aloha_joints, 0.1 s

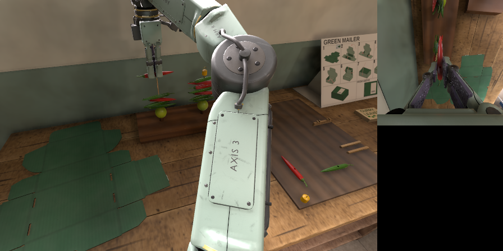R joints 12 121 -87 56 -65 109 111, 780 203 1108, 0 0 -100, -88 -47 0, 12. Torso joints 619. Base. Camera 240 12 1357, 75 11 -65, 15 -99 0
[0.209, 2.106, -1.515, 0.975, -1.139, 1.901, 1.938, 0.10, 0.619, 0.000, 0.000, 0.000]

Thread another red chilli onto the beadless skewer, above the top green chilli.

[0.184, 2.097, -1.531, 0.930, -1.154, 1.904, 1.910, 0.08, 0.619, 0.000, 0.000, 0.000]
